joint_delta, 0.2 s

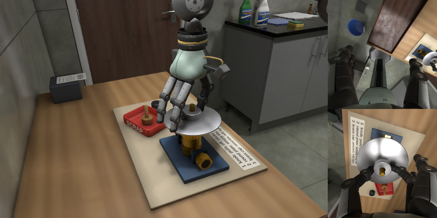R joints -19 130 11 119 -60 26 141, 425 -417 150, 0 1 -100, 100 -7 0, 37, tips 0 -28 145, 23 78 145, 0 27 146, -23 77 145. L joints 147 -12 -142 61 -67 78 -118, 557 -11 392, 0 0 -100, 0 -100 0, 126, tips 0 76 145, 23 -74 147, 0 -74 147, -23 -74 147. Torso joints 698. Camera 794 -105 428, -58 -65 -50, -72 69 -5

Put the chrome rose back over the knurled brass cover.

R500501501499499503500485t500520493i500501500m500469488r500500500
